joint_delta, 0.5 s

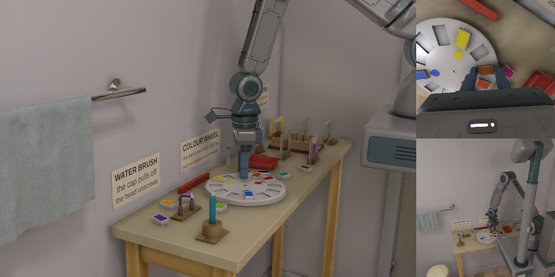R joints -15 48 8 117 -24 16 14, 466 160 30, 0 -1 -100, 49 -87 1, 37. Torso joints 492. Base. Camera 32 1188 402, 45 -86 -25, -88 -47 1

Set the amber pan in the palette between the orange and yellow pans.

R505431534497528565556500
